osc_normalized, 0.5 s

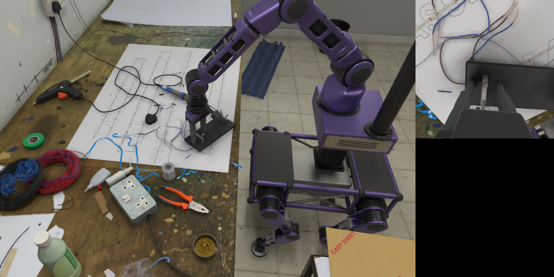R 522 171 31, 0 0 -100, -61 -80 0, 36. Camera 379 970 860, 9 -69 -72, -99 -13 0

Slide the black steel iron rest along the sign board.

[0.002, -0.005, 0.272, -0.024, -0.026, 0.143, 0.04]
